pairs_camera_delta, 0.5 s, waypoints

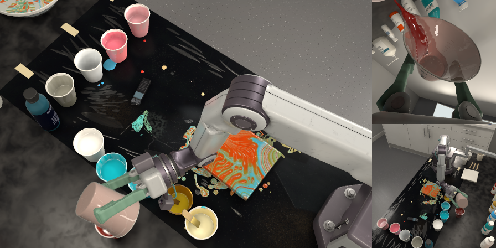R -160 147 762, -88 43 -19, 32 27 -91, 75. Camera 954, 0 -43 -90

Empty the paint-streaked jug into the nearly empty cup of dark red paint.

position x=+3 y=+1 z=-1 rotation rx=+0.6 ry=-2.0 rz=+0.4 grip=-2
